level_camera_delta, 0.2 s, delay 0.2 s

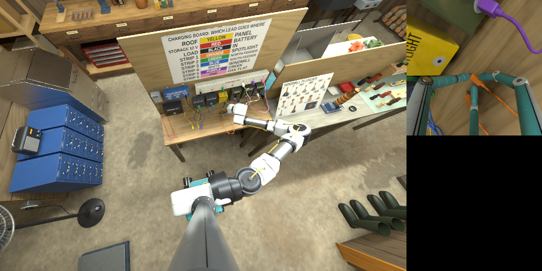R 180 1025 664, -24 81 53, 33 59 -74, 20, tips 0 -17 200, 14 9 199, -14 8 199. Base. Camera 1048, 0 93 37, 100 0 0

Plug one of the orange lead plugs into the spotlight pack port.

R500508500500500500499t500502500i499499500m501499500 B500500500
